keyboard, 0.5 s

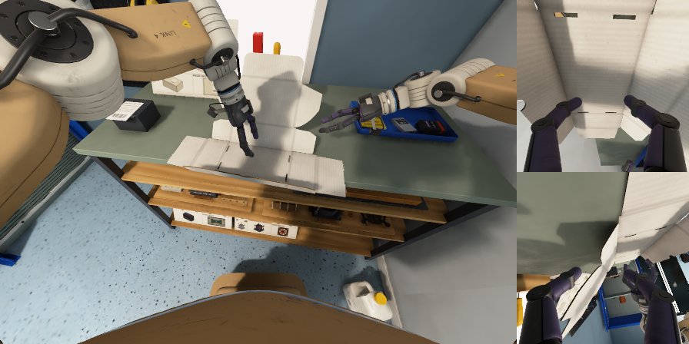R 211 339 457, -82 55 16, -34 -25 -91, 64, tips 0 -40 146, 0 40 147. L -17 361 393, 30 95 -6, 16 1 99, 64, tips 0 40 146, 0 -40 147. Base. Head 0 52. Camera 433, 0 79 62, 100 0 0

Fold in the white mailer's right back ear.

R> d5 f31 s14 i4 q11 l11 L> d2 f49
